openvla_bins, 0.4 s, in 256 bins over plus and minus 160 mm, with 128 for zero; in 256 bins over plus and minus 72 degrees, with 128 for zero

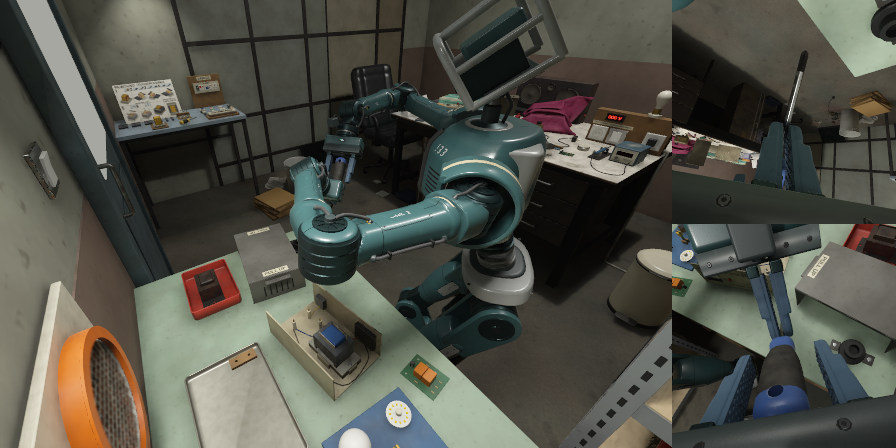R 3 -137 914, -21 97 -9, -94 -17 30, 56. L -12 -70 897, 26 21 94, -94 -16 30, 5. Base. Camera 662, -3 -83 -56

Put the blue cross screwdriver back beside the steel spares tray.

140 75 135 129 128 128 130 127 131 125 127 127 128 0 128 128 128
